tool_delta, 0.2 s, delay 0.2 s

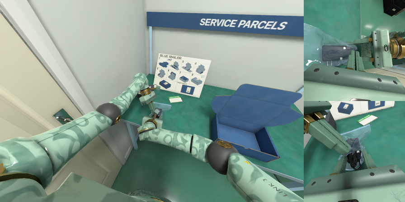R 28 543 401, 25 53 81, 96 -1 -29, 46. L 14 502 411, 38 78 -50, -51 -28 -81, 2. Base. Head 16 45. Camera 589, 0 70 71, 100 0 0

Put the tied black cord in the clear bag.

R499500497500500500500 L500500500500500500498 B500500500 E500500
